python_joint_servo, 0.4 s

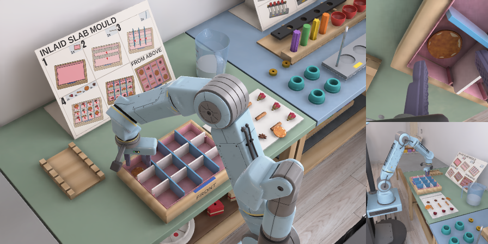R joints -2 22 14 108 -22 59 48, 509 103 843, 0 0 -100, -70 -71 0, 47. Torso joints 340. Base. Camera -341 642 2014, 53 -46 -71, -65 -76 0
arm.servo_j([-0.042, 0.391, 0.236, 1.886, -0.392, 1.024, 0.839])
arm.gripper.move(0.047)
torso.move(0.340)
base.move(0.000, 0.000, 0.000)

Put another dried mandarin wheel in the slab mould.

arm.servo_j([0.082, 0.270, 0.214, 1.953, -0.365, 1.082, 0.652])
arm.gripper.move(0.055)
